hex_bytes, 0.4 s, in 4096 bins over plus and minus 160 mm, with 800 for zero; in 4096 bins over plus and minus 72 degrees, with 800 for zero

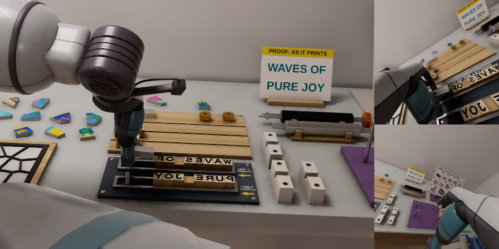R 384 189 651, 0 100 0, 37 0 93, 119, tips 21 -14 152, 30 130 154, 6 130 155. L -87 466 802, 0 100 0, 10 0 -100, 7, tips 24 -38 133, 27 -76 135, 9 -56 79. Camera 502, 2 45 90, 100 -5 0

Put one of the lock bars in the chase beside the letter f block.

80080080080080080000080080080080080080080080080080F8008827FF845800FFF800800800800800800800800800
